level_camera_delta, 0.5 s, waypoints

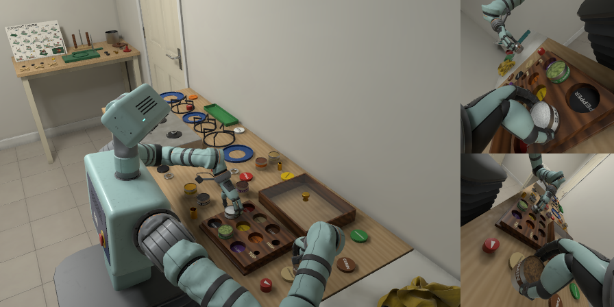R 172 858 817, 0 100 0, -23 0 97, 45, tips 12 9 104, 20 67 106, 5 66 105. L -32 917 1139, 0 100 0, -69 0 73, 45, tips 13 -11 105, 20 -69 105, 5 -69 106. Base. Camera 969, -2 51 86, 100 4 0

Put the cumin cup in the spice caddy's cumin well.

R500500500500500500485t501520497i499489499m501490498 L500504499500500500510t500508500i500494500m500494500 B500500500
